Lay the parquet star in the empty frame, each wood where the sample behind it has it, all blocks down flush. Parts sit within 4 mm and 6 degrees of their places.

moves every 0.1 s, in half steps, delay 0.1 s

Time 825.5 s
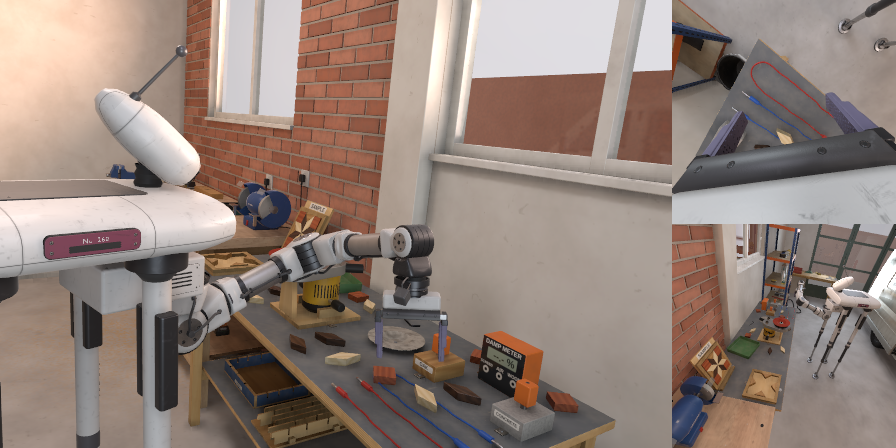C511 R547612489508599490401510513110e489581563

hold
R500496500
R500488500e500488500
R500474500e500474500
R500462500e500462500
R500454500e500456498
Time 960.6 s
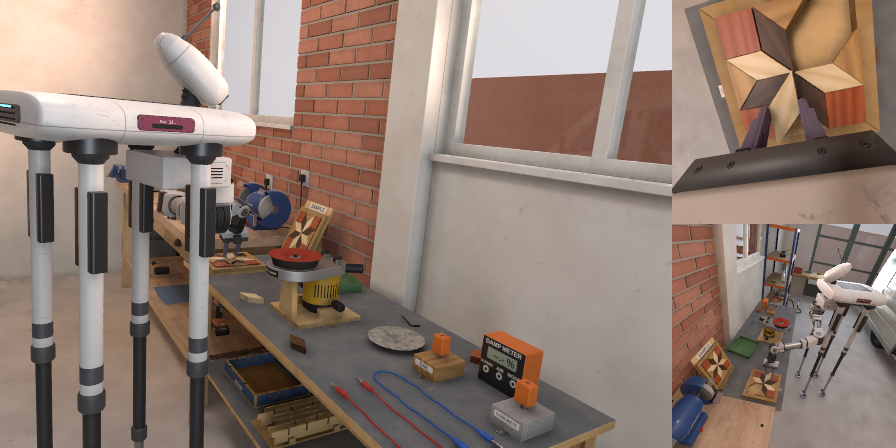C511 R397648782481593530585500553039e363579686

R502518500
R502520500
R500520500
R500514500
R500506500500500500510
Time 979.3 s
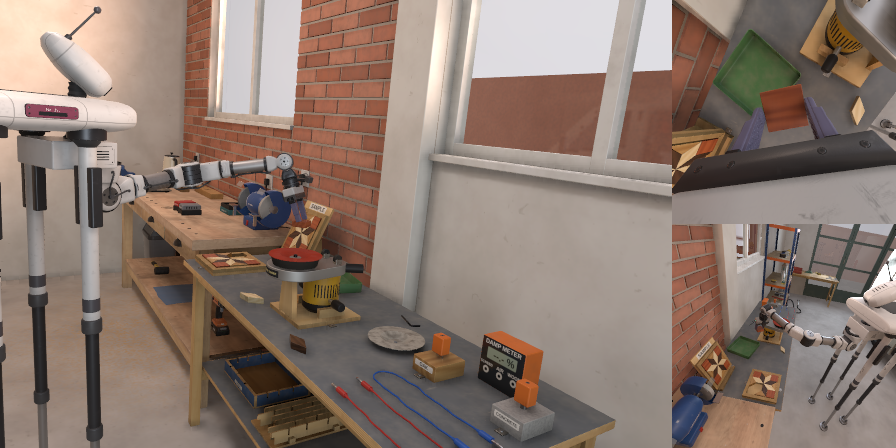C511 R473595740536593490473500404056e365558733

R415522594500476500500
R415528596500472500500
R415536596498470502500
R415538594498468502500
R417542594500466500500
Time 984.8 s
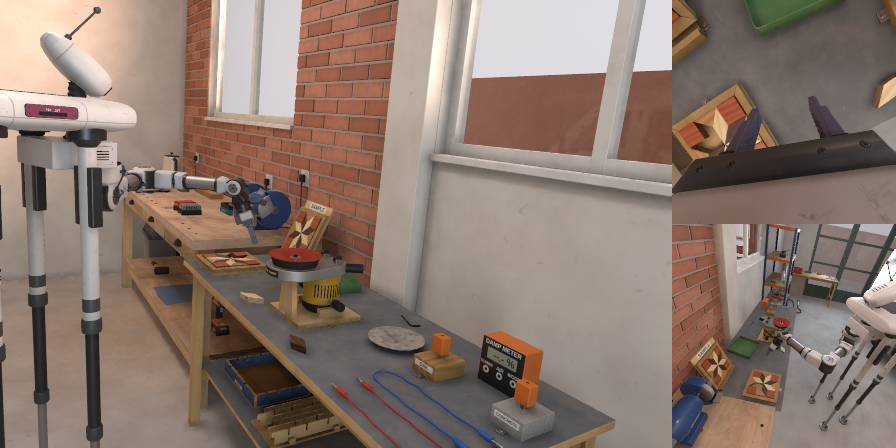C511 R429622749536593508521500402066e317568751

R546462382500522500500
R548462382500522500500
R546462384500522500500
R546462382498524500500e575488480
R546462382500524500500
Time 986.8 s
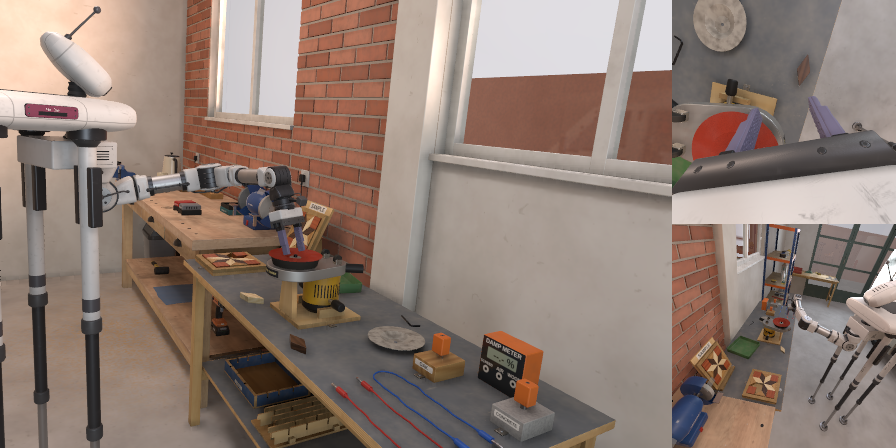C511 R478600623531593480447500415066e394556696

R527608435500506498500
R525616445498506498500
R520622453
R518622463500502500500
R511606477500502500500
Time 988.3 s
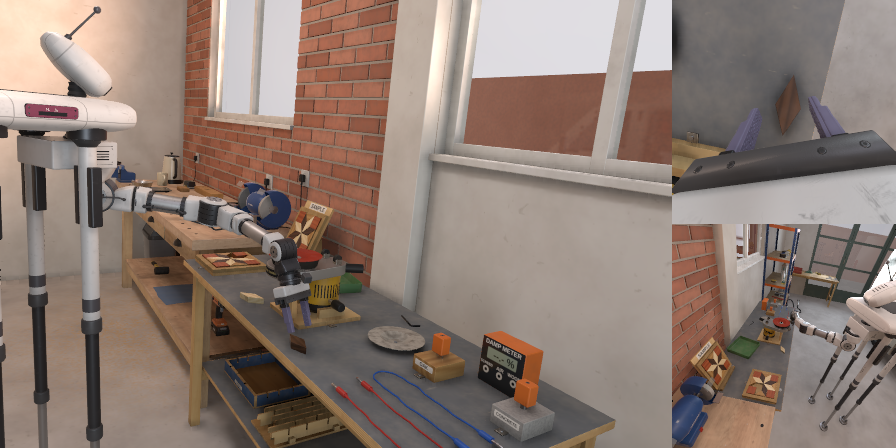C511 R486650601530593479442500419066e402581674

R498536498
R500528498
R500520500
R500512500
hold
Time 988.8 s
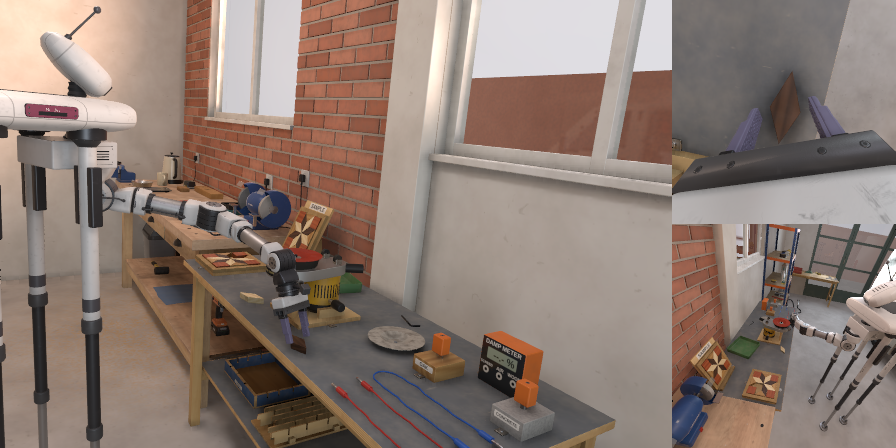C511 R485657601530593479442500419066e401585673

hold
R500500500500500500462
hold
hold
hold
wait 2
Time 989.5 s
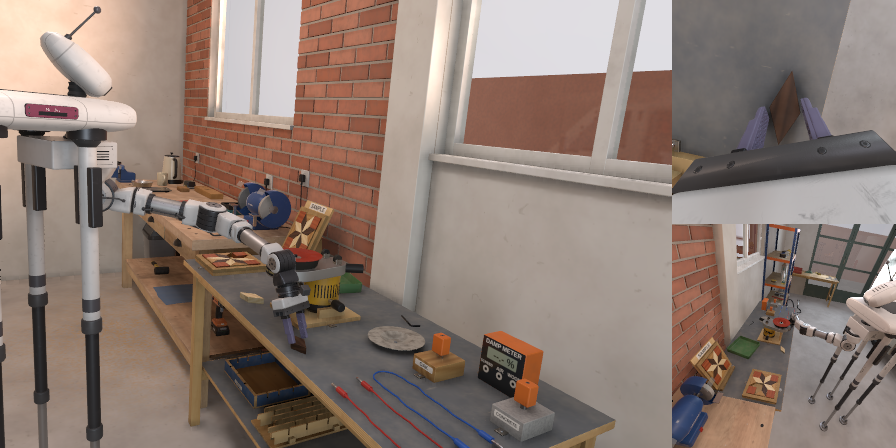C511 R485658601530593479442500419040e401586673

hold
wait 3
R500474500
R500446502
R498412508
R493388514500498500500
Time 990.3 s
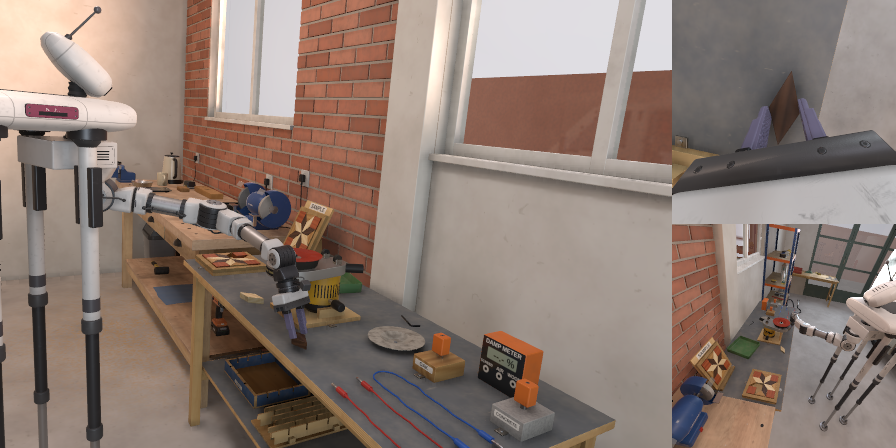C511 R486652601530593479442500419039e401583674

R489376525500496500500
R484378535500494500500
R484380541500494502500
R484380543500494502500e486442537
R480382549500492500500e482448543
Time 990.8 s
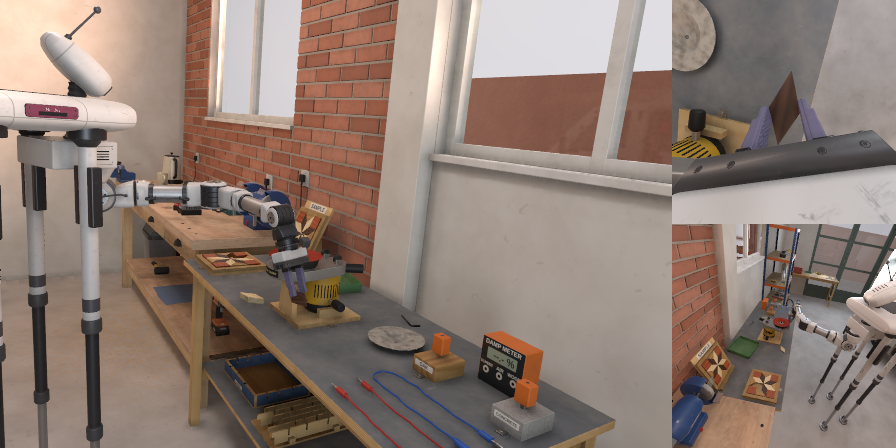C511 R483621608531593480445500417039e400566684

R477386555500490500500e476444547
R473398569500486500500e471446553
R468414583502482502500
R461444602502476502500
R456472616500472502500
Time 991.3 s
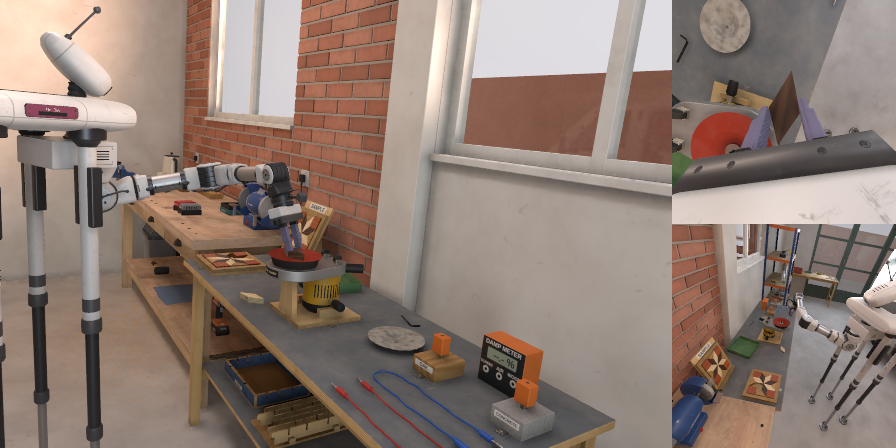C511 R476593625533593483455500411039e393552698

R454496622500470500500
R452508622500468500500
R452516622500464502500
R452518624500462502500
R452520622500462502500
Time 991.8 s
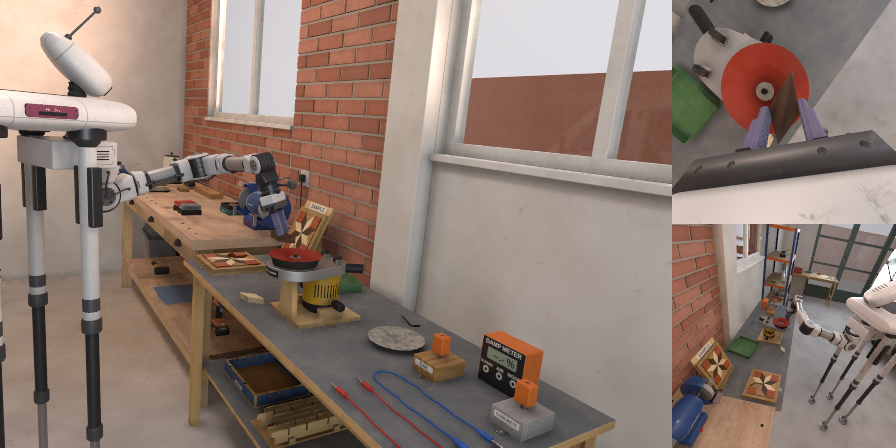C511 R464591656537593493482500402039e376548721

R452522622502462502500
R452524622502460500500
R452528620500460500500
R452532618500460500500
R454538618500460502500e430516539
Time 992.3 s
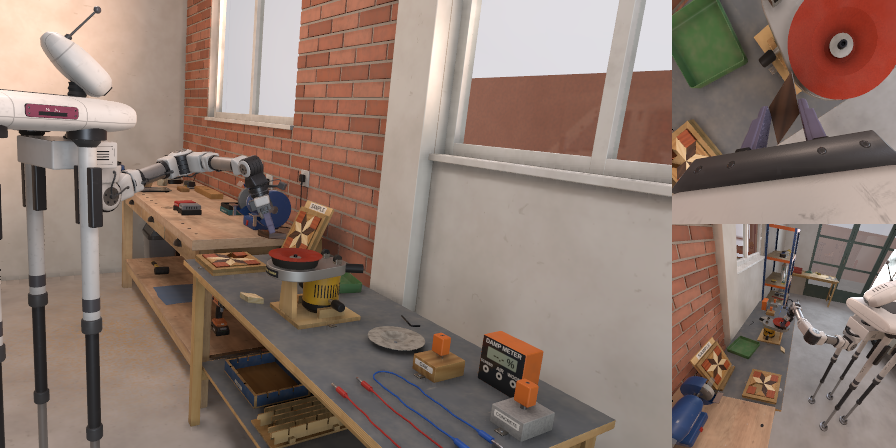C511 R451597688537593506517500401039e355548737

R454542616500460502500e432522535
R454544616500460500500
R452544614502462500500
R452546614502462502500
R452546614500462502500
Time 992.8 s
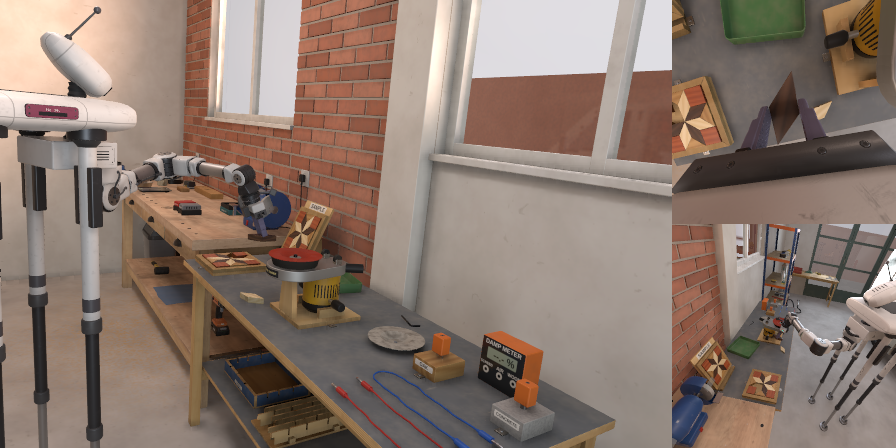C511 R439608720532593518551500414039e337553745

R454546614500462500500
R452546614500464500500
R452546614500464500500
R453546612500466500500
R455546612502468500500
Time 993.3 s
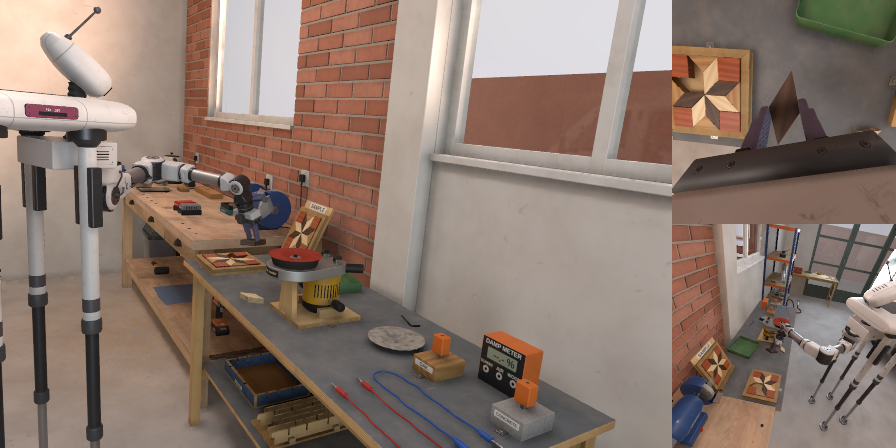C511 R426620750523593527577499436039e323558749

R455546612502468500500
R452546614502470500500
R453548612500472500500
R455546612500474500500
R455546612500476500500
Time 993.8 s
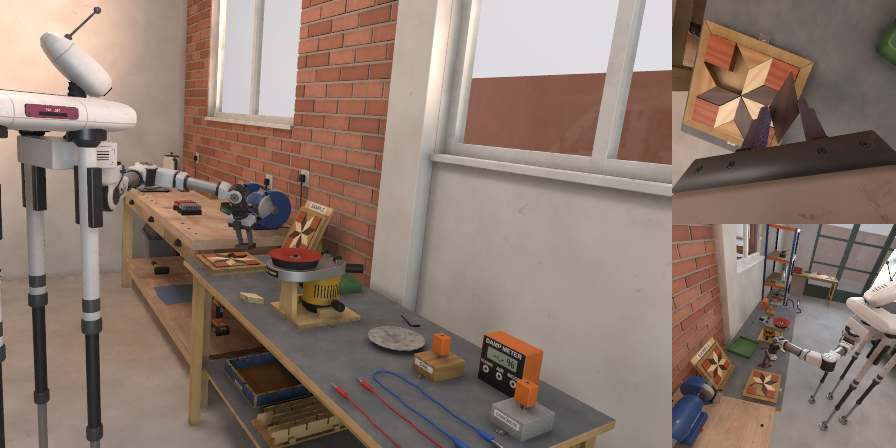C511 R414633780515593533592500460039e316565751

R455546608502478500500
R462548588502484500500
R475546565502490498500
R488532535
R495516512500498500500
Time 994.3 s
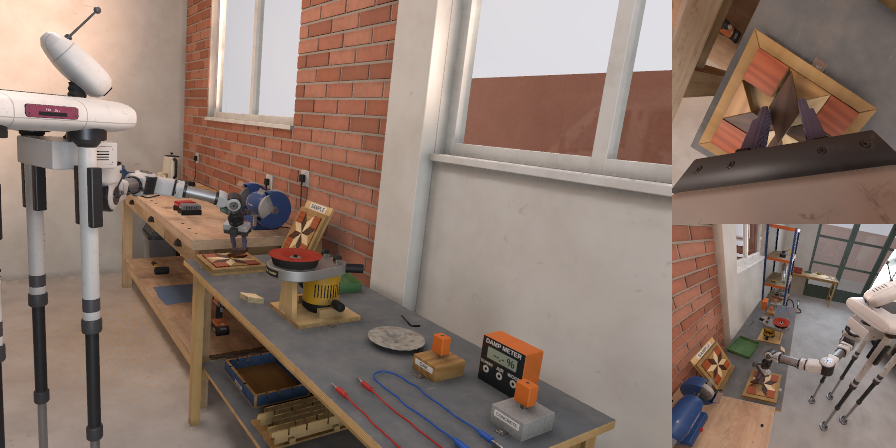C511 R403646805509593535597500476039e315574751

hold
R500502498
hold
hold
hold
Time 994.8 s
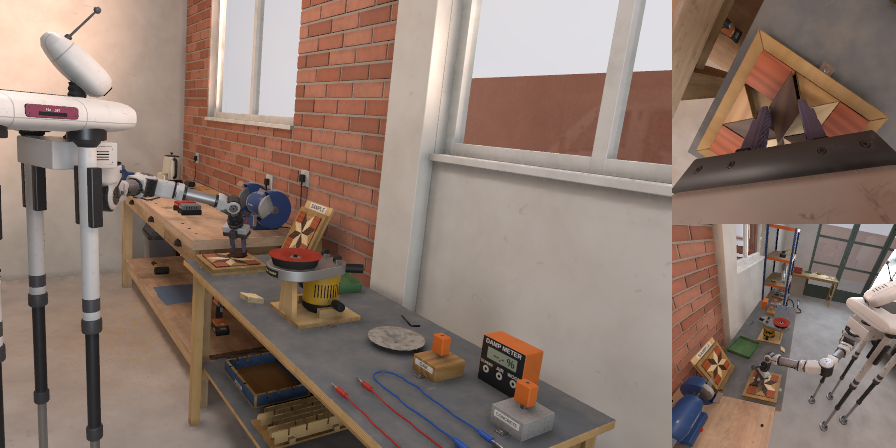C511 R403648806508593535597500477039e315575751

hold
R504500500
R508502500500502500500
R508504498
R506506498
R502508500
R500512500
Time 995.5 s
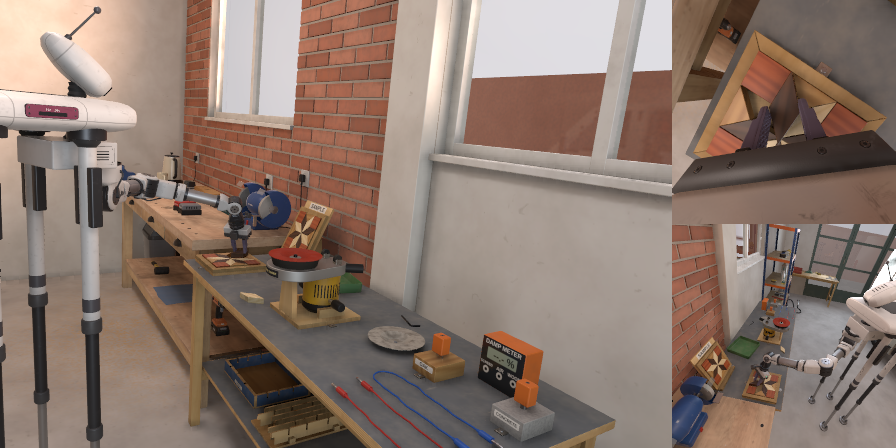C511 R404649806509593535597500476039e317576751

R500518500
R500520500
R500516500
R500508500502500500510
hold
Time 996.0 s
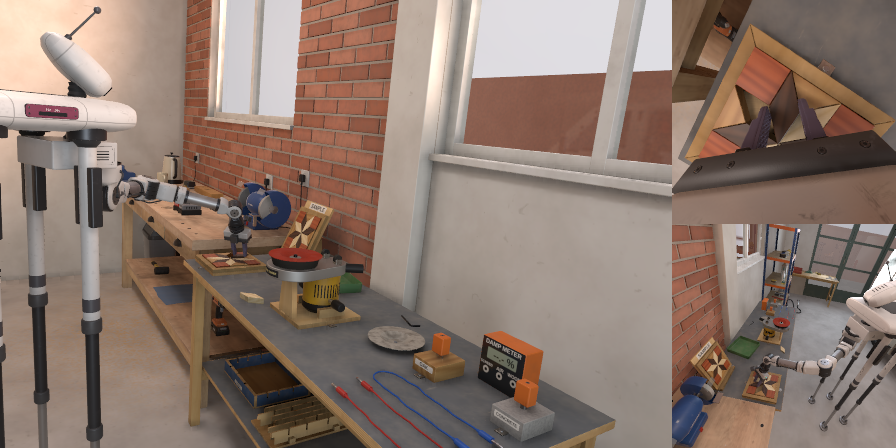C511 R404653806509593535597500476039e317578751

R500500500500500500500
hold
hold
hold
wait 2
R500478500
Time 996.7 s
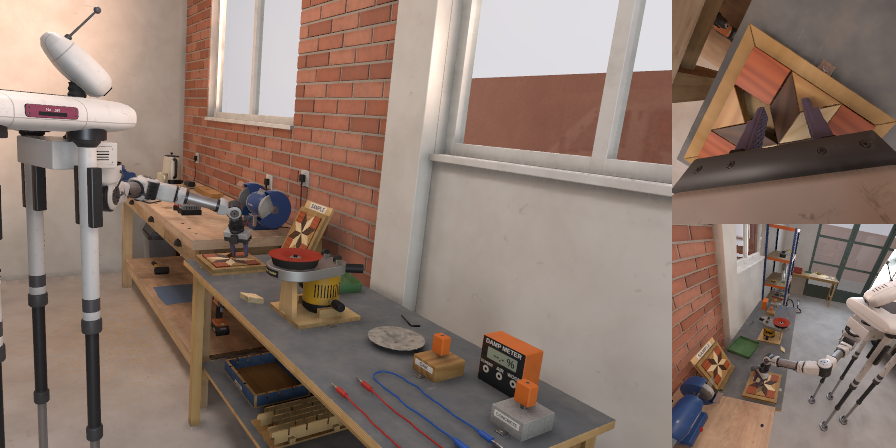C511 R404653806509593536597500476049e317578751

R500454494500502500515
R510436468500512500500
R519436437500522500500
R526450415500532500500
R528466407498540500500
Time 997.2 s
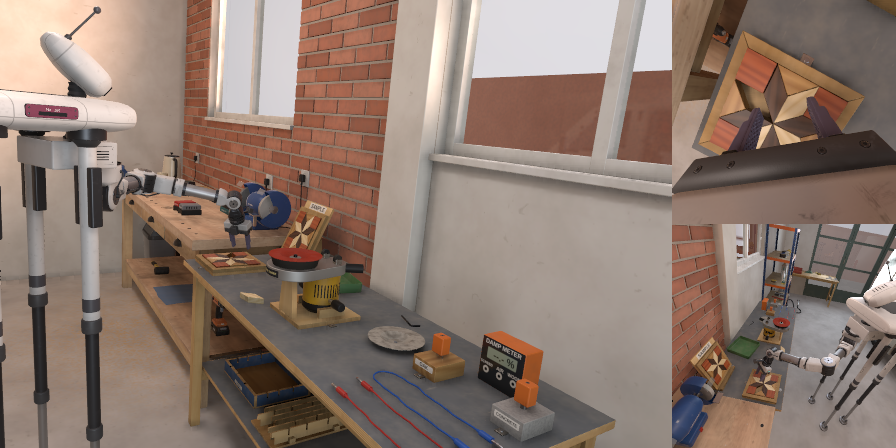C511 R407640797513593535594500466064e314571751

R531474403498546502500
R531478403498550502500
R531482403498556500500
R531484403498558500500
R531488403498560500500
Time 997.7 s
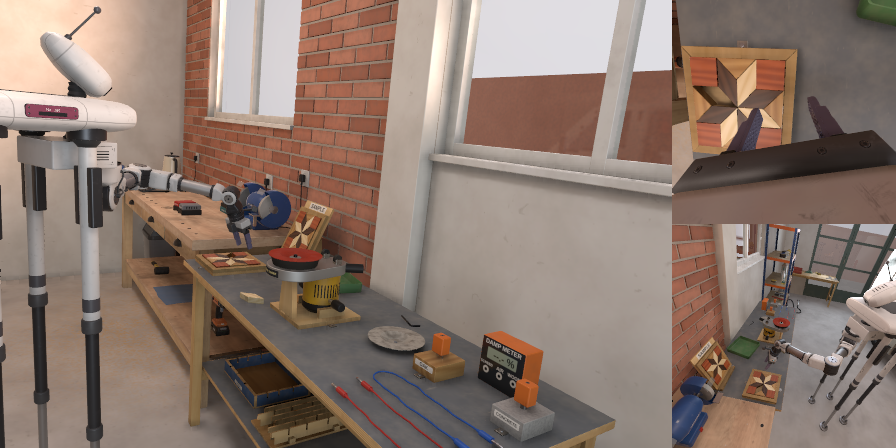C511 R415634772526593525569500428064e310567751

R531492401498564500500
R529494401498566500500
R527498401498566502500
R529502401498564502500
R529504399498564500500
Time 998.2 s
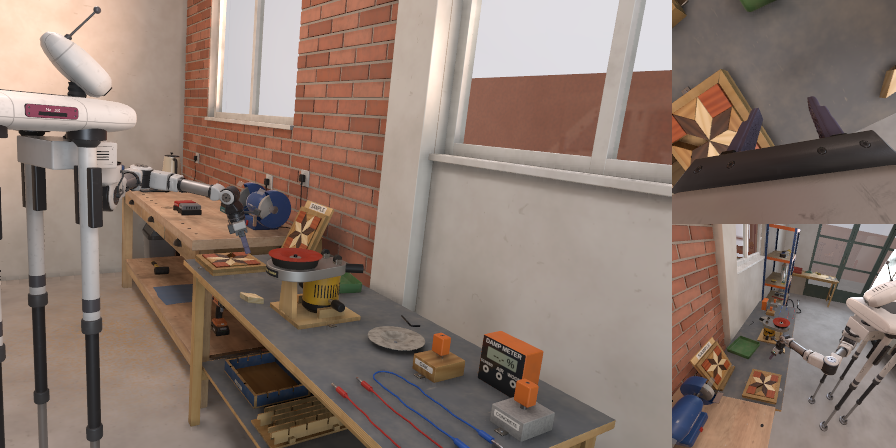C511 R422632746534594506518500402064e312567751

R527506401500564500500
R525510403500564500500
R525514403500560502500
R525516403500558502500
R525518403500554500500
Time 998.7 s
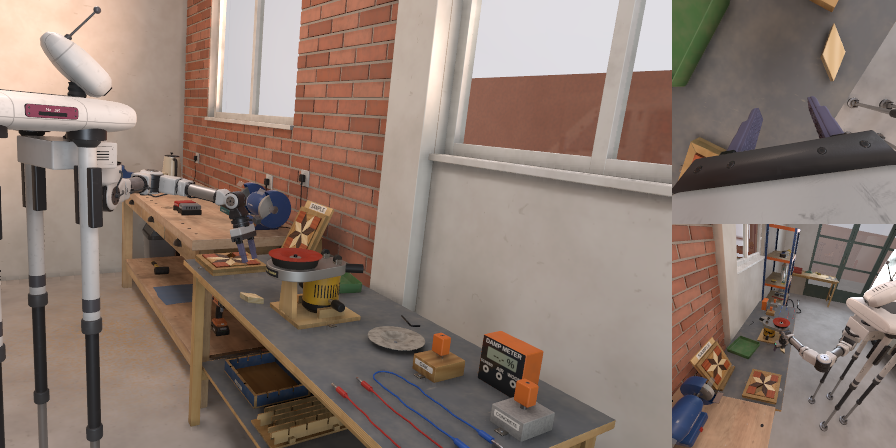C511 R430635720531594488462500408064e322571750

R525520403500550500500
R525524405500544500500
R522530409500538502500
R518534427500528500500
R512534449500518500500
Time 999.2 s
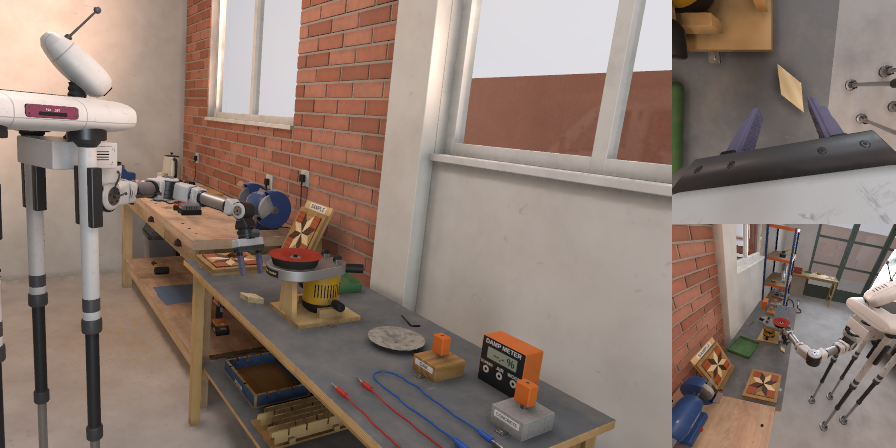C511 R436641695522595477428500431064e339575747

R507524474
R502512492
R500504500498500500500
hold
R500500500500500500500
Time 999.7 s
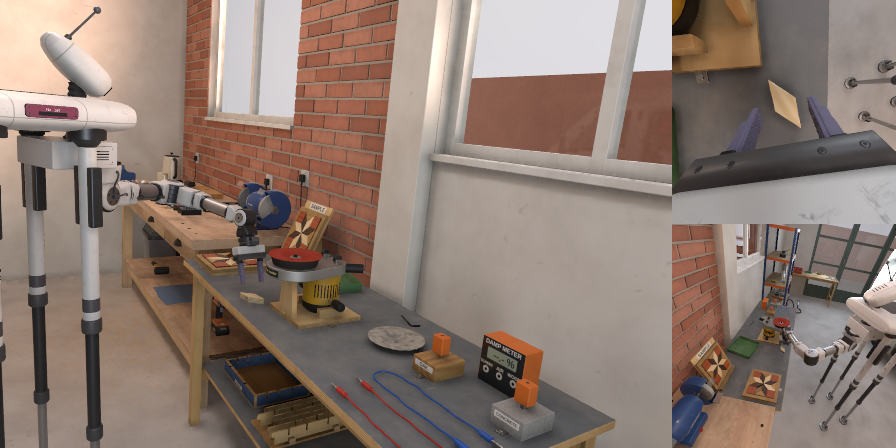C511 R437646690521595475424500435064e344579745

hold
R500502500
R502512500
R504526500
R502536500500502500500
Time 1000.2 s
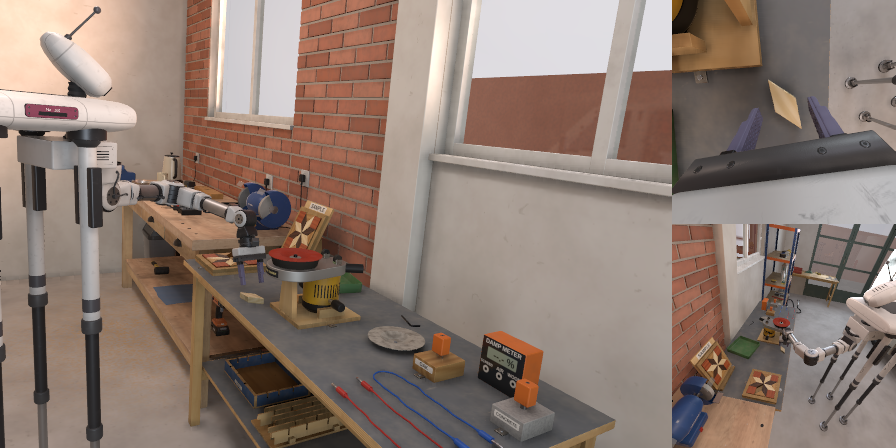C511 R437648690521595475424500435064e344579745

R502540502
R502538502
R500530500
R500520500
R500510502
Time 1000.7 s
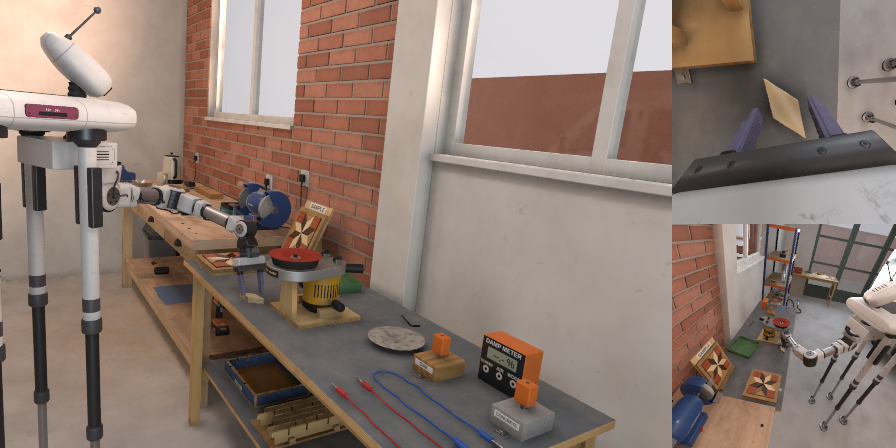C511 R438657690521595475423500436064e345584744

R500504500
hold
hold
R500500500500500500464
hold
hold
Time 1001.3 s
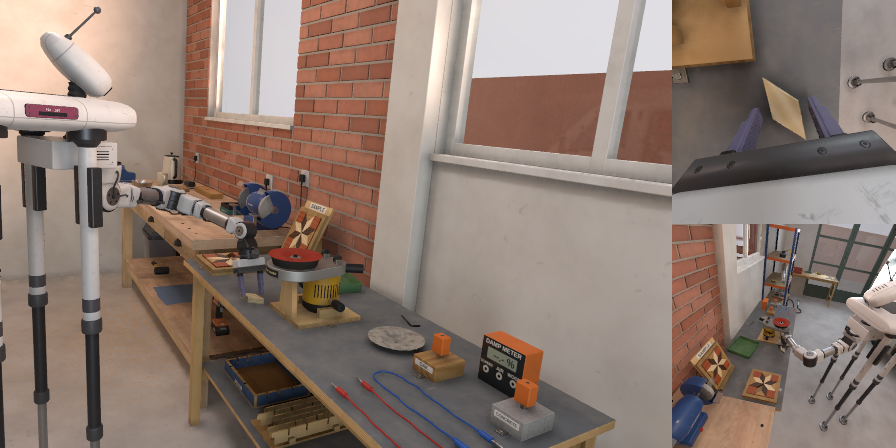C511 R438658690521595475423500436064e345585744

hold
hold
hold
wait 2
R500476500
R498452506500498500500
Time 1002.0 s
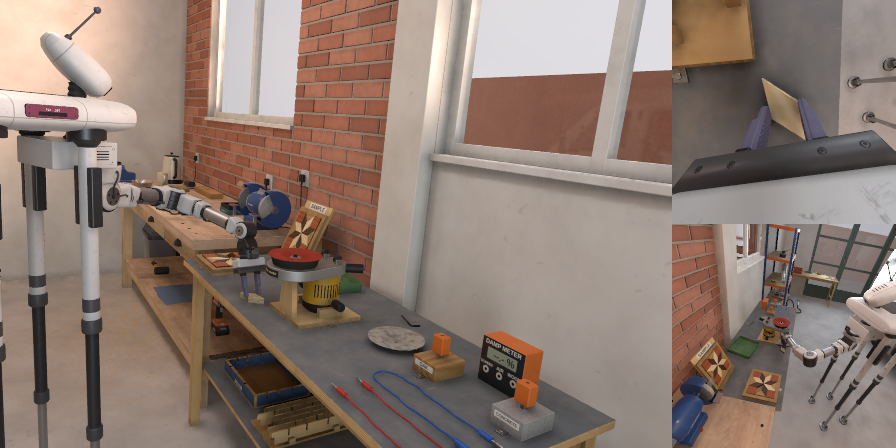C511 R438658690521595475423500436039e345585744

R488438533500490500500
R477438565500478500500
R470448587500468500500
R466462592500460500500
R465472596500454500500
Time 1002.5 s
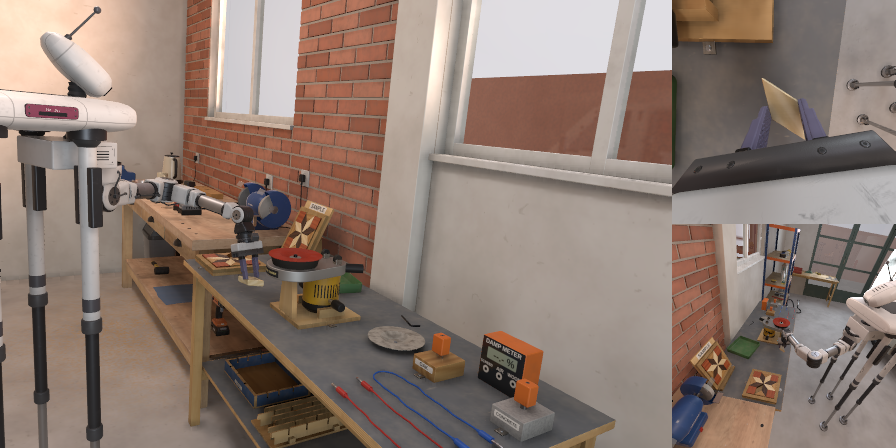C511 R434644702525595479434500425039e335576748

R467474599500450500500e433482511
R467476599500446502500e435486509
R467480599500442502500
R467484601502438500500
R465486600502436500500
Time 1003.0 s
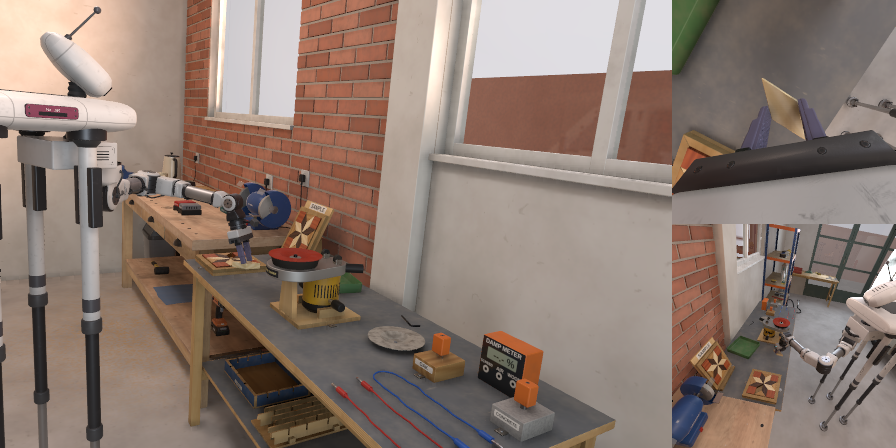C511 R425637728531595491475500403039e317572751

R463490600500436500500
R463494600500436500500
R465496600500434500500
R463498598502434502500
R463502598502436502500
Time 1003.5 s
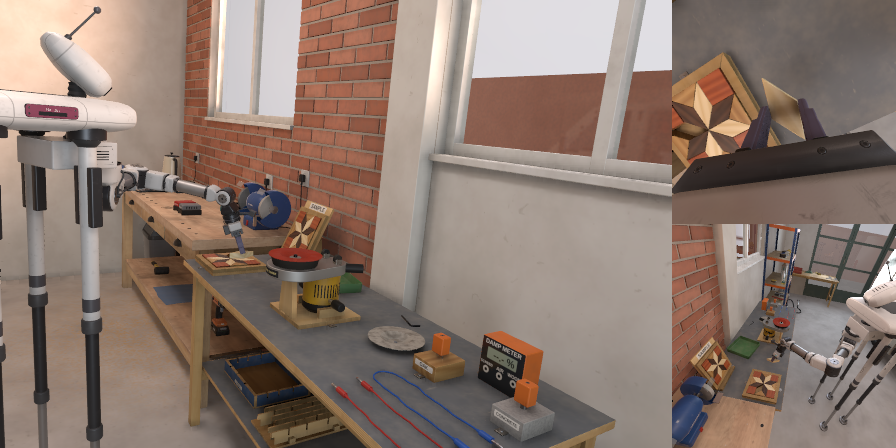C511 R415634754531594510533499406039e306567751

R463506598500438500500
R461510598500440500500
R461512598500442500500
R461514598502446500500
R461516598502450500500
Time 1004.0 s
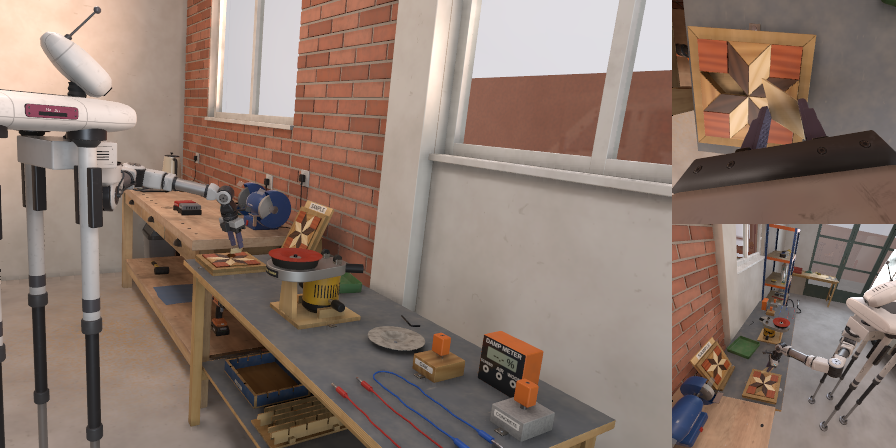C511 R405636781520595525579499438039e304566750

R463520596500454500500
R464524592500460500500
R470532577500470500500
R477536557502480500500
R489528529
